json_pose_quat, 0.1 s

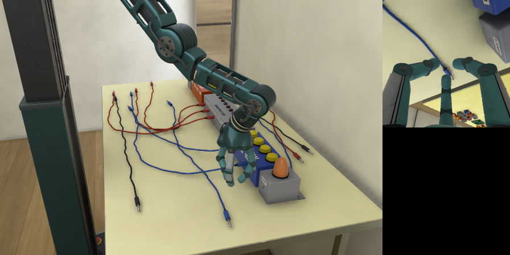R 374 -298 856, -7 -17 -98, 45 -88 12, 27, tips 0 -22 153, 19 11 152, -19 11 153. Base. Camera 90 -1057 1417, 19 87 -45, 98 -22 -1
{"arm": {"position": [0.374, -0.298, 0.856], "rotation": [0.075, 0.969, 0.229, -0.055], "gripper": 0.027, "thumb": [0.000, -0.022, 0.153], "index": [0.019, 0.011, 0.152], "middle": [-0.019, 0.011, 0.153]}, "base": [0.000, 0.000, 0.000]}

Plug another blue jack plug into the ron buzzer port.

{"arm": {"position": [0.369, -0.310, 0.857], "rotation": [0.066, 0.992, 0.091, -0.052], "thumb": [0.000, -0.022, 0.152]}}
